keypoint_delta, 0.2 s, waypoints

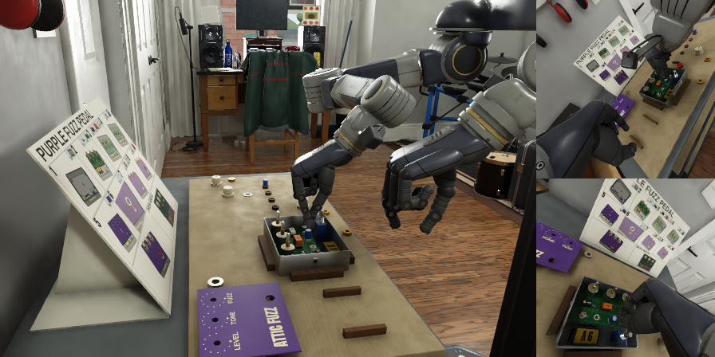R 80 316 697, -3 100 1, -99 -3 17, 0, tips 16 43 124, 22 51 126, 6 45 63, -10 42 56, -22 42 51. L 190 236 495, -3 100 1, 96 3 -26, 12, tips 15 -28 125, 15 -66 126, 6 -44 74, -10 -40 66, -21 -39 60. Base. Camera 405, 0 34 94, 100 -1 0

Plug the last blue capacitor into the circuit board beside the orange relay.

R500494500501499500501499500t501514495i498486494m500500500r500501499l501499501 L500500500504501499495501501t500500500i500500500m500500500r500500500l501500500 B500500500
